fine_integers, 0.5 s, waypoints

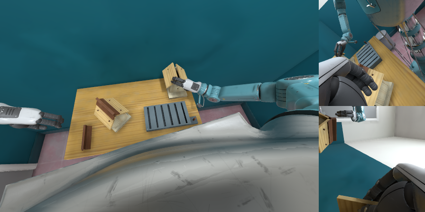R 449 -217 145, 78 48 -40, -1 64 77, 3, tips 15 38 124, 20 56 126, 4 57 125. L 327 338 239, 0 0 -100, 10 99 0, 38, tips 15 -20 124, 21 -73 125, 4 -73 125. Base. Camera 95 -18 651, 42 -13 -90, -29 -96 0
44911,-21657,14483,4510,20694,9710,289,1483,3833,12443,2035,5580,12619,373,5665,12519,32745,33824,23874,1634,31372,-36,3787,1528,-2028,12430,2108,-7313,12541,420,-7315,12519,0,0,0

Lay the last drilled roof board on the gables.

44923,-21691,14514,4406,20747,9726,0,1629,5259,11945,1999,4340,12151,440,5167,12298,32718,33836,23877,1633,31371,-34,3798,1533,-2017,12429,2107,-7378,12553,419,-7314,12537,2,1,1
